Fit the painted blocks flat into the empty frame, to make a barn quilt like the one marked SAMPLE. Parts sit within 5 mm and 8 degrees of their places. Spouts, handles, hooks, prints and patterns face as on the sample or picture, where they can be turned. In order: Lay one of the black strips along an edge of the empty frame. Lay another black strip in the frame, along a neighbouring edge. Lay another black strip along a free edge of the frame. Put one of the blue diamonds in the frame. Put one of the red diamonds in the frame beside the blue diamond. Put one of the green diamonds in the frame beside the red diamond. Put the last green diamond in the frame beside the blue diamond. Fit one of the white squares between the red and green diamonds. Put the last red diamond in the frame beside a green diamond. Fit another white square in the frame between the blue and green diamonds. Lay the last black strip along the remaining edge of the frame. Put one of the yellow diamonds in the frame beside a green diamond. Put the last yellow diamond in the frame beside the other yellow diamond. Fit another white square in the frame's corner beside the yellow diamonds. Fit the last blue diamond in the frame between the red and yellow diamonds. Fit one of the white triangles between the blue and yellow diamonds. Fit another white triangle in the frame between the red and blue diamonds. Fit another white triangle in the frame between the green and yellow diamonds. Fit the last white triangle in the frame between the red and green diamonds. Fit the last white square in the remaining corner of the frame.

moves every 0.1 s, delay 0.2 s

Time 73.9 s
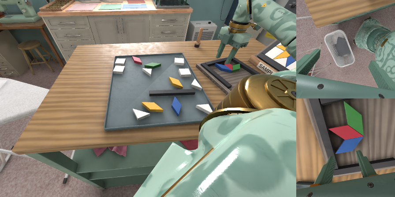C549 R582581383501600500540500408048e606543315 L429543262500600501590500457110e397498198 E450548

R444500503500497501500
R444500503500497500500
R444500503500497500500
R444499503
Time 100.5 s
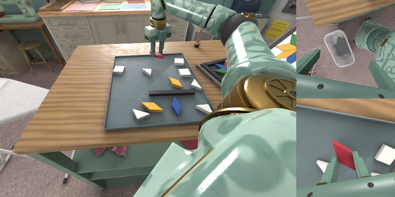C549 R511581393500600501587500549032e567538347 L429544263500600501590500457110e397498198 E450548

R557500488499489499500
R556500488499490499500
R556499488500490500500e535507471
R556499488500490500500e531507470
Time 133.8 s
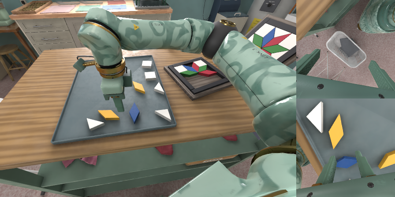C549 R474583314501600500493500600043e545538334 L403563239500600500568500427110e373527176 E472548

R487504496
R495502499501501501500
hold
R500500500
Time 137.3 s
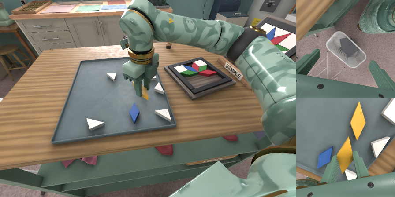C549 R496581330499600500565500576032e567542333 L403563238500600500568500427110e373527175 E472548

R552500530501534500500
R552501530501534499500
R552501530500534499500
R551504529500534499500
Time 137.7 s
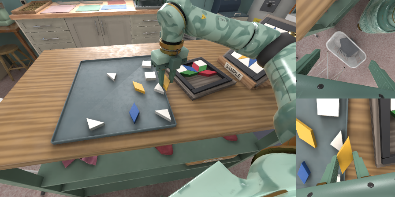C549 R517581342499600500593501536032e587543327 L403563239500600500568500427110e373527175 E472548

R549507528500533499500
R542508524501528499500
R533509519501522500500
R521508512501514500500
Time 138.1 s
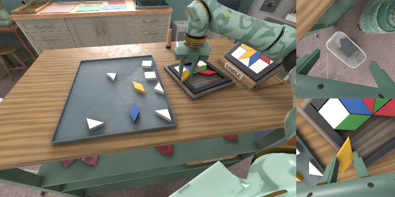C549 R538583355500600500599500488032e599543319 L403563239500600500568500427110e373527175 E472548

R511506506500507500500
R504502502
hold
hold
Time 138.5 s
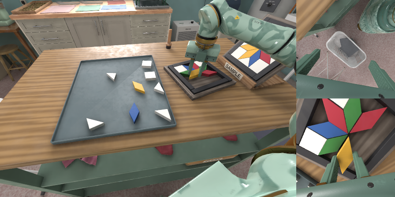C549 R548586360500600500594500465032e604544316 L403563239500600500568500427110e373527175 E472548

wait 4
R499499500
hold
hold
hold
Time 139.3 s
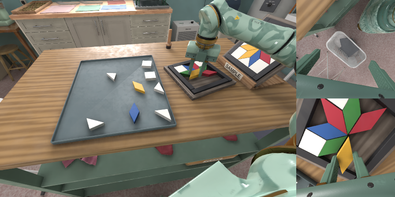C549 R548586361500600500594500465032e604544316 L403563239500600500568500427110e373527175 E472548

R501501499
R501503498500499500500
R500504497500498500500
R500504498
R500504498
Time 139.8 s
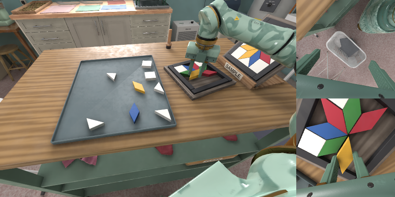C549 R548587360500600500594500466032e604544316 L403563239500600500568500427110e373527175 E472548

R501504499
R501504500
R500504500
R500505500
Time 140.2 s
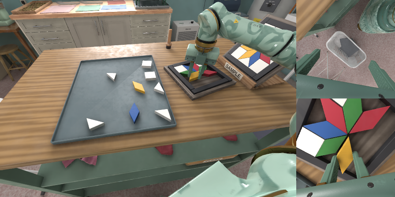C549 R548589360500600500594500467032e604545315 L403563239500600500568500427110e373527175 E472548

R500505499
R500504500
R499502502501501500500
R499502502
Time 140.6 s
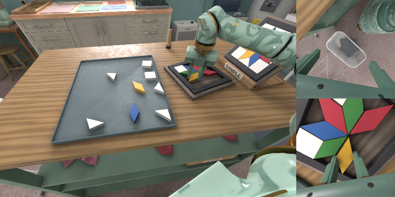C549 R548591360500600500594500467032e604545315 L403563239500600500568500427110e373527175 E472548

R500502501
hold
hold
R501501500500500499500
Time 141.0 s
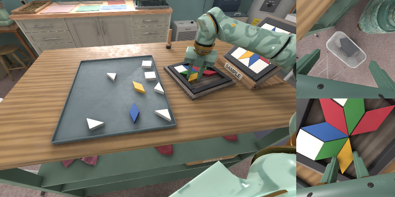C549 R548592361500600500594501466032e604546315 L403563239500600500568500427110e373527176 E472548

hold
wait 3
R501501500500500500510
R501501500500500500505
hold
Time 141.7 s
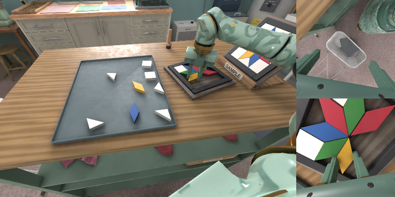C549 R548592361500600500594500466032e604546315 L403563239500600500568500427110e373527176 E472548

hold
hold
hold
hold
hold
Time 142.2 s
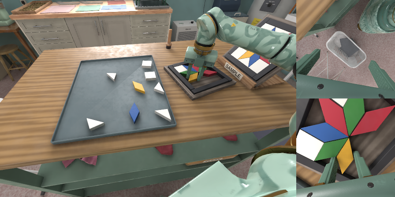C549 R548592361500600500594500466037e604546315 L403563239500600500568500427110e373527176 E472548

R500494499
R500485500
R496478499500498500500
R490477497500494500500
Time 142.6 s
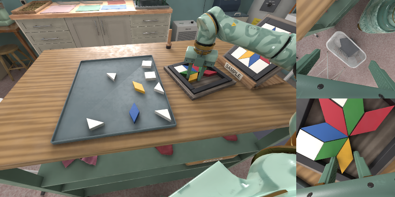C549 R548590360500600500594500466037e604546315 L403563238500600500568500427110e373527175 E472548

R479482495500486500510
R467488492500477500500
R458494490500471500500
R453497488500468500500
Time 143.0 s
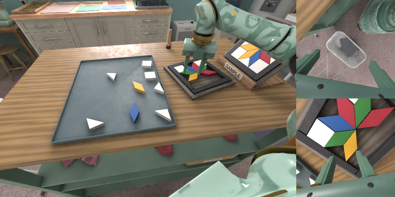C549 R542582359500600500598500480047e601543318 L403563239500600500568500427110e373527176 E472548

R451499488500466500500
R451500487500466500500
R451500488500466500500
R452500488499466500500
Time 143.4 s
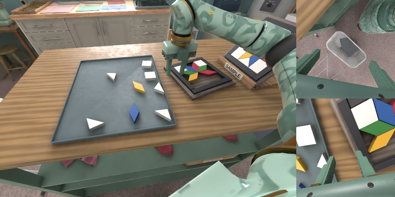C549 R522581354500600501597500526047e589542325 L403563239500600500568500427110e373527176 E472548

R452501488499467500500
R452503488500467501500
R457505489500470501500
R464506491500475501500
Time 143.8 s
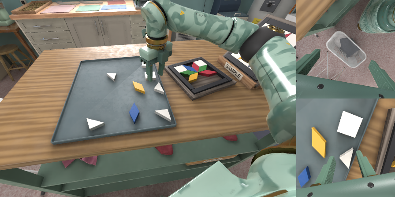C549 R502582349501600500573499568047e573541332 L403563239500600500568500427110e373527175 E472548

R475506493500483501500
R486504496500490501500
R494503498500495500500
hold
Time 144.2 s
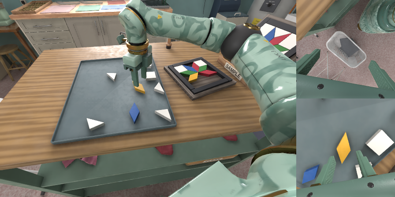C549 R489584346500600500548500588047e560540334 L403563239500600500568500427110e373527175 E472548

hold
hold
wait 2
R501499500
hold
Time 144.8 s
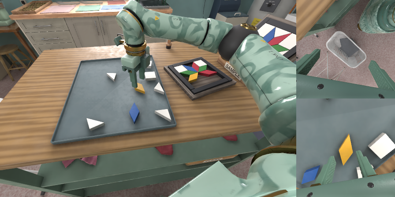C549 R488585346500600500545500589047e559540334 L403563239500600500568500427110e373527175 E472548

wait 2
R501503500
R501507500
R501510500500501500500
R500512500
R500512500
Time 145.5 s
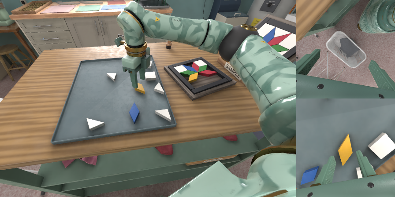C549 R488586346500600500545500589047e559541334 L403563239500600500568500427110e373527175 E472548

R500511499
R501508499
R501505500
R500502500
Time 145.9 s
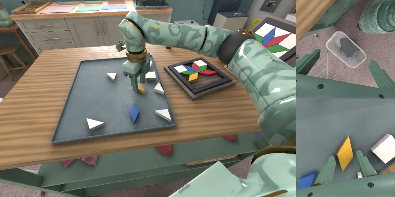C549 R488591346500600500546500589047e559544334 L403563239500600500568500427110e373527175 E472548

hold
hold
R501500499500500500460
R501500499500500500460
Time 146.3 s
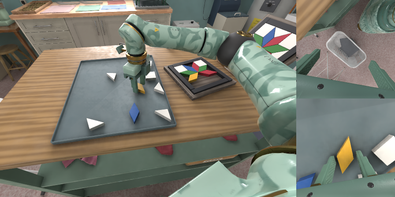C549 R488593346500600500546500589047e559545334 L403563239500600500568500427110e373527175 E472548

R500500500500500500460
R500499500500500500490
R500499500500500500490
R501499499500500500490
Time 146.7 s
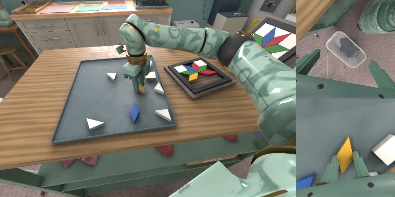C549 R488593346500600500546500589032e559545334 L403563239500600500568500427110e373527175 E472548

hold
R500500500
R500500500
hold
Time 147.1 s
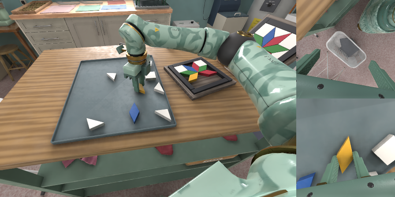C549 R488593346500600500546500589032e560545334 L403563239500600500568500427110e373527175 E472548

hold
R500489500e500498500
R501478500
R507474501501502500500
R516477502501505500500
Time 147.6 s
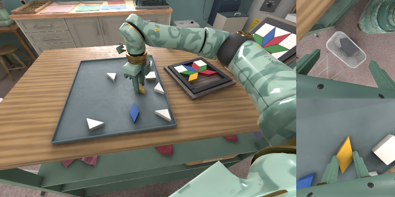C549 R488591346500600500546500589032e559545334 L403563238500600500568500427110e373527175 E472548

R531484504500509500500
R544490507499512500500
R552495508499514500500
R555498508500515500500
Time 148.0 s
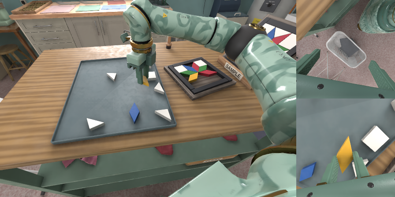C549 R495582347500600501552499585032e565540334 L403563239500600500568500427110e373527176 E472548

R556500508500516500500
R556500509500515500500
R556500509500515499500
R556501509500516499500
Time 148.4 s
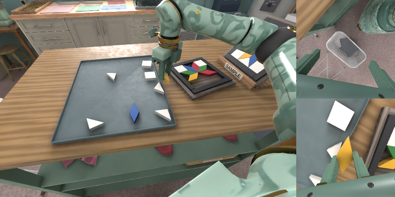C549 R517581351499600501569500572032e585540328 L403563239500600500568500427110e373527175 E472548

R556504508500516499500
R554506508500515500500
R546508507500512500500
R536509505500510499500
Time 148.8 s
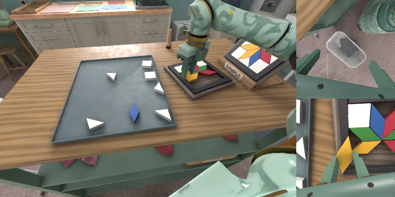C549 R540582355500600501583500555032e601540317 L403563239500600500568500427110e373527175 E472548

R523507504500506499500
R512505502500503500500
R504502500500501500500
hold
